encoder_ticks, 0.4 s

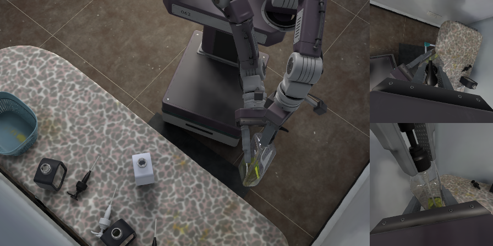R joints -53 60 84 42 -44 145, 557 266 874, 88 39 -28, 44 -88 17, 51. L joints 13 23 85 7 55 -125, 524 268 968, 31 -4 -95, 90 -31 30, 32. Torso joints 547. Camera 1037 195 2107, -38 -12 -92, -36 93 2
1448,2729,3001,2525,1548,3700,51,2196,2310,3016,2131,2674,627,32,547

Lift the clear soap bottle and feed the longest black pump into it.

1448,2729,3002,2521,1544,3703,46,2194,2310,3020,2128,2672,149,72,548
